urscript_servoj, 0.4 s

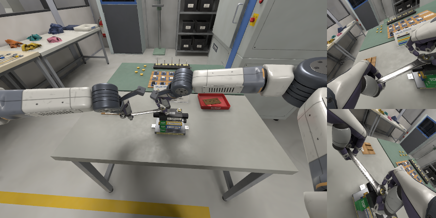R joints 103 29 -106 103 72 -52 52, 565 -15 124, -3 1 -100, 86 52 -2, 21, tips 17 22 107, 17 71 108, 6 45 63, -10 43 56, -22 42 51. L joints 100 45 -101 122 57 -77 102, 524 128 126, 3 -18 -98, -96 -28 2, 0, tips 12 -40 123, 18 -47 121, 7 -45 62, -11 -43 56, -22 -41 51. Torso joints 556. Base. Head -2 43. Camera 131 -4 533, 73 -3 -68, -4 -100 0
servoj([1.7960, 0.5121, -1.8441, 1.7937, 1.2572, -0.9088, 0.9106]) # right
rq_move(200) # right
set_thumb([0.017, 0.022, 0.107]) # right
set_index([0.017, 0.071, 0.108]) # right
set_middle([0.006, 0.045, 0.063]) # right
set_ring([-0.010, 0.043, 0.056]) # right
set_little([-0.022, 0.042, 0.051]) # right
servoj([1.7430, 0.7896, -1.7665, 2.1344, 0.9889, -1.3456, 1.7880]) # left
rq_move(255) # left
set_thumb([0.012, -0.040, 0.123]) # left
set_index([0.018, -0.047, 0.121]) # left
set_middle([0.007, -0.045, 0.062]) # left
set_ring([-0.011, -0.043, 0.056]) # left
set_little([-0.022, -0.041, 0.051]) # left
set_torso([0.556])
set_base([0.000, 0.000, 0.0000])
set_head([-0.0429, 0.7494])

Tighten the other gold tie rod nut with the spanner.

servoj([1.8012, 0.4610, -1.8448, 1.8146, 1.1338, -1.0688, 1.2645]) # right
rq_move(239) # right
set_thumb([0.018, 0.039, 0.101]) # right
set_index([0.020, 0.055, 0.101]) # right
set_ring([-0.011, 0.043, 0.056]) # right
servoj([1.7196, 0.8322, -1.7516, 1.9681, 1.0870, -1.0892, 1.3662]) # left
set_thumb([0.023, -0.077, 0.102]) # left
set_index([0.025, -0.017, 0.099]) # left
set_middle([0.006, -0.045, 0.063]) # left
set_ring([-0.011, -0.044, 0.055]) # left
set_base([0.000, 0.000, 0.0001])
